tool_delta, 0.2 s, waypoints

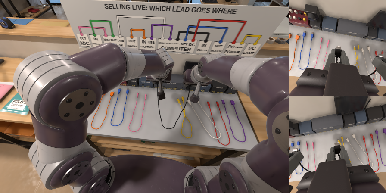R 205 431 413, 4 86 51, 100 1 -9, 20. L 61 432 432, 6 86 51, 99 0 -11, 20. Base. Camera 649, 0 79 62, 100 0 0

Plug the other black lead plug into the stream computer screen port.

R509553513499500500481 L506552512500499500480 B500500500
